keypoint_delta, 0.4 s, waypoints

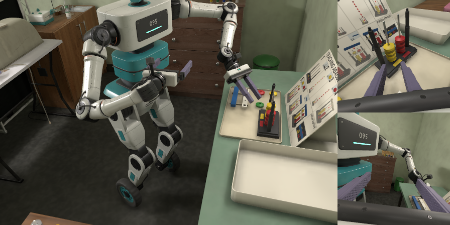R -10 535 1094, 35 7 93, 94 -3 -35, 128. L 354 758 1138, 46 54 -70, -84 0 -54, 39. Base. Camera 1645, -3 58 81, 100 6 0

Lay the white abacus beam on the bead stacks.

R500500500 L543518590408500494426501446 B500500500
